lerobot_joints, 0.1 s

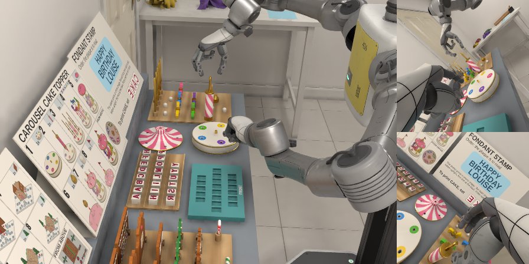R joints 59 70 -44 122 -118 80 -125, 549 -209 1096, 0 0 -100, 99 13 0, 46, tips 14 19 134, 26 82 135, 6 82 135, -11 44 71. L joints 51 78 -86 133 -13 -10 68, 475 121 1010, 30 -34 -89, -29 86 -42, 0, tips 27 -85 102, 31 -119 131, 5 -44 70, -10 -41 63. Torso joints 786. Base. Camera 560 1314 1768, 1 -86 -51, -100 -3 3
{"right_j1.pos": 59.1, "right_j2.pos": 69.6, "right_j3.pos": -43.7, "right_j4.pos": 122.2, "right_j5.pos": -117.8, "right_j6.pos": 80.3, "right_j7.pos": -124.6, "right_grip.pos": 45, "right_thumb_x.pos": 13.5, "right_thumb_y.pos": 19.4, "right_thumb_z.pos": 133.6, "right_index_x.pos": 25.5, "right_index_y.pos": 81.6, "right_index_z.pos": 135.3, "right_middle_x.pos": 6.4, "right_middle_y.pos": 82.1, "right_middle_z.pos": 134.9, "right_ring_x.pos": -10.9, "right_ring_y.pos": 43.6, "right_ring_z.pos": 71.0, "left_j1.pos": 51.2, "left_j2.pos": 77.7, "left_j3.pos": -86.0, "left_j4.pos": 132.8, "left_j5.pos": -13.2, "left_j6.pos": -9.6, "left_j7.pos": 68.0, "left_grip.pos": 0, "left_thumb_x.pos": 27.2, "left_thumb_y.pos": -85.2, "left_thumb_z.pos": 102.2, "left_index_x.pos": 30.8, "left_index_y.pos": -119.1, "left_index_z.pos": 131.1, "left_middle_x.pos": 5.3, "left_middle_y.pos": -43.6, "left_middle_z.pos": 70.3, "left_ring_x.pos": -10.5, "left_ring_y.pos": -40.9, "left_ring_z.pos": 63.3, "t1.pos": 786.0, "forward.pos": 0.0, "left.pos": 0.0, "turn_left.pos": 0.0}

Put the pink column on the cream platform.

{"right_j1.pos": 56.4, "right_j2.pos": 68.9, "right_j3.pos": -45.2, "right_j4.pos": 122.3, "right_j5.pos": -120.9, "right_j6.pos": 78.1, "right_j7.pos": -124.0, "right_grip.pos": 44, "right_thumb_x.pos": 13.8, "right_thumb_y.pos": 19.3, "right_thumb_z.pos": 133.5, "right_index_x.pos": 25.5, "right_index_y.pos": 81.4, "right_index_z.pos": 135.3, "right_middle_x.pos": 6.4, "right_middle_y.pos": 81.7, "right_middle_z.pos": 135.4, "right_ring_x.pos": -10.9, "right_ring_y.pos": 43.6, "right_ring_z.pos": 70.9, "left_j1.pos": 51.3, "left_j2.pos": 77.7, "left_j3.pos": -86.0, "left_j4.pos": 132.8, "left_j5.pos": -13.2, "left_j6.pos": -9.6, "left_j7.pos": 68.0, "left_grip.pos": 0, "left_thumb_x.pos": 27.3, "left_thumb_y.pos": -85.0, "left_thumb_z.pos": 102.5, "left_index_x.pos": 31.6, "left_index_y.pos": -119.8, "left_index_z.pos": 131.2, "left_middle_x.pos": 5.5, "left_middle_y.pos": -43.5, "left_middle_z.pos": 69.8, "left_ring_x.pos": -10.5, "left_ring_y.pos": -41.0, "left_ring_z.pos": 63.3, "t1.pos": 785.9, "forward.pos": -0.1, "left.pos": -0.1, "turn_left.pos": 0.0}
